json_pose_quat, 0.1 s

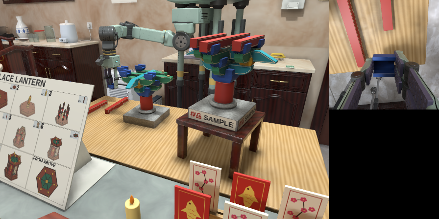R 687 -60 93, 1 0 -100, 26 -97 0, 33. Base. Camera 1240 943 421, -62 -68 -39, -74 68 -2
{"arm": {"position": [0.687, -0.060, 0.093], "rotation": [0.001, 0.992, 0.130, 0.004], "gripper": 0.033}, "base": [0.000, 0.000, 0.000]}

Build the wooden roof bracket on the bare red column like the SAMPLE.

{"arm": {"position": [0.681, -0.046, 0.106], "rotation": [-0.002, 0.991, 0.134, 0.000], "gripper": 0.024}}
